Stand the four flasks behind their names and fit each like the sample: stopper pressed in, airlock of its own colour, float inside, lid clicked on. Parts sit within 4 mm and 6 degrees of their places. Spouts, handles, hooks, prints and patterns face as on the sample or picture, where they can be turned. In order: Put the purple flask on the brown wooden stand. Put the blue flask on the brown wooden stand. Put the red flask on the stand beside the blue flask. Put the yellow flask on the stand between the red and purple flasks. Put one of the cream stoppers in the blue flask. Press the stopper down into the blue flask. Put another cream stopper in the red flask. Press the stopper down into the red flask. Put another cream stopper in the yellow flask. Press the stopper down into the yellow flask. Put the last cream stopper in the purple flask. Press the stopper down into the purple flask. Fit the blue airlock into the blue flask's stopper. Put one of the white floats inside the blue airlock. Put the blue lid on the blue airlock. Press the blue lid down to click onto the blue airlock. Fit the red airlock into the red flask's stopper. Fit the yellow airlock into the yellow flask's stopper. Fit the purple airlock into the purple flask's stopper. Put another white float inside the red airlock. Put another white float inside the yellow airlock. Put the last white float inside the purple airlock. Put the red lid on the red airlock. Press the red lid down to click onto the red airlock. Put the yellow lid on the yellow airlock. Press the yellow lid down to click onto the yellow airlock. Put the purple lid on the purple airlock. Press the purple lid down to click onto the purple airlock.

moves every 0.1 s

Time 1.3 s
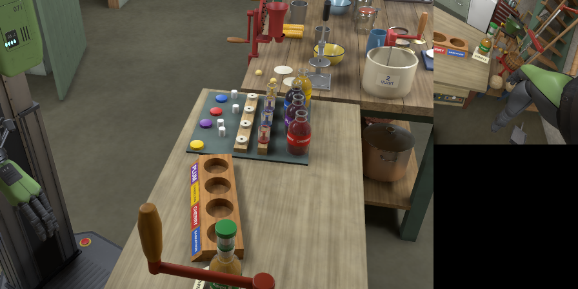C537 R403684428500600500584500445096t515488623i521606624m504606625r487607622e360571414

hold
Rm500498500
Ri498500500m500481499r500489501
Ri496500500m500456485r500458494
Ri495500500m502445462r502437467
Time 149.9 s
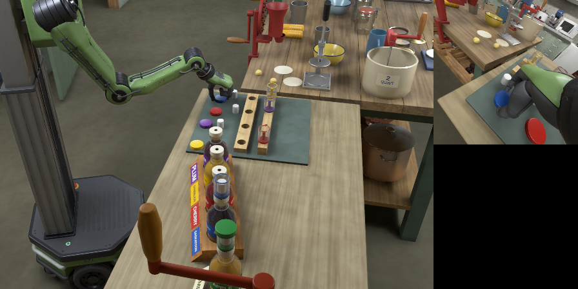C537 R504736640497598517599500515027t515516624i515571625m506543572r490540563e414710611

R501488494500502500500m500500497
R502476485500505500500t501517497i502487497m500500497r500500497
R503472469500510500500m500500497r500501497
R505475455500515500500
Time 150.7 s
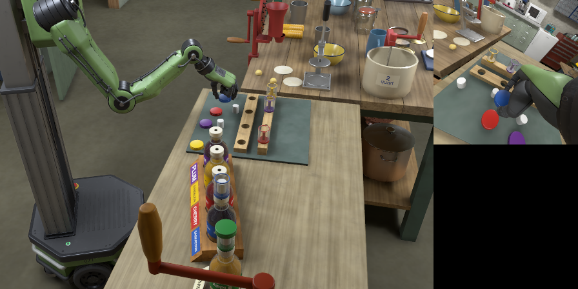C537 R508719611504598517598500480026t515518624i516573625m506544564r490542557e420708593

R505479451500519500500
R505480451499519500500t502513498i501488498m500502499r500501499
R505480452499519500500t501508499i500492499
R505480453500519500500t501507499i500494499m500501500r500500501
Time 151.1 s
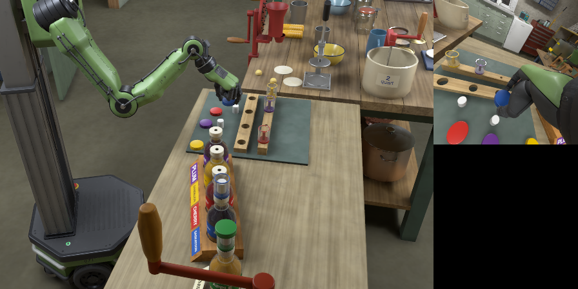C537 R510711594508598516590500456026t515518624i516573625m506545563r490543556e425704579

R505480453500520500500i500493499m500500502
R505480452500520500500m500499502r500499502
R505480452499519500500
R504480452499519501500
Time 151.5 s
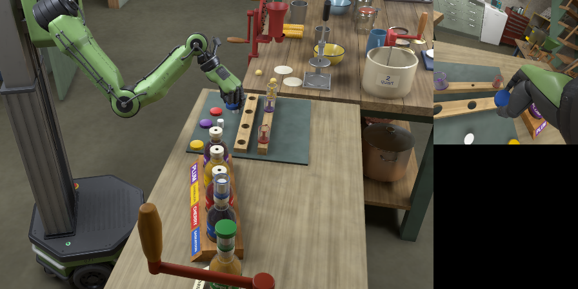C537 R513702571513598513571500430027t515517624i515573625m506544565r490542557e430697567

R503481452500519500500
R502482451500519500500
R500483450500519500500
R498483449500520500500
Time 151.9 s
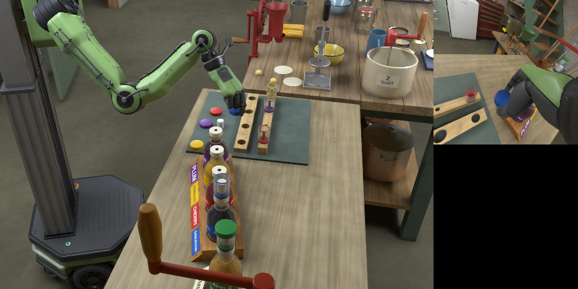C537 R515694551515598509548500413027t515517624i515573625m506544565r490542557e435688558

R496485448499519500500
R494486447499519500500
R492487446499519500500
R491487445500519500500
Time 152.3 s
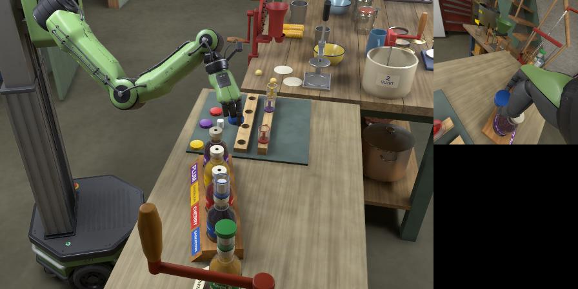C537 R514688528517598504522500402027t515517624i515573625m506544565r490542557e436678548

R490488445500517500500
R490489445499515500500t500507499i501492499
R490489445499512500500t500509499i502490498
R490488445499509500500t500511499i502489498m500500499r500501499
